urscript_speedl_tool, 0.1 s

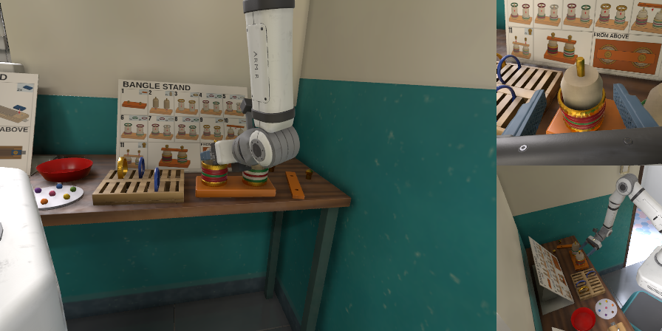R -55 187 637, -49 35 80, 85 -2 52, 77. Base. Camera 302, 2 32 95, 100 -7 0

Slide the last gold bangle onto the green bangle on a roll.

speedl(in_tool([0.097, -0.035, -0.041, 0.20, -0.52, -0.46]), a=5)
rq_move(76)
set_base([0.000, 0.000, 0.00])
